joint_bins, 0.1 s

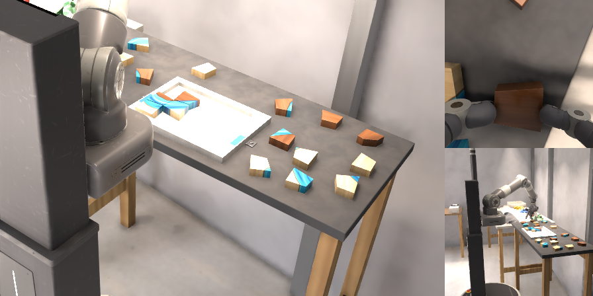R joints -28 61 26 66 -45 69 -64, 581 464 23, 0 0 -100, -19 98 0, 45, tips 0 -36 158, 30 117 163, 0 32 160, -30 118 163. Torso joints 771. Base. Camera -679 -729 926, 70 40 -59, 55 -83 9

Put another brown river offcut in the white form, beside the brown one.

128 126 128 128 128 130 127 49 128 128 128 128 126 129 128 128 128 128 126 129 128 128 128 128
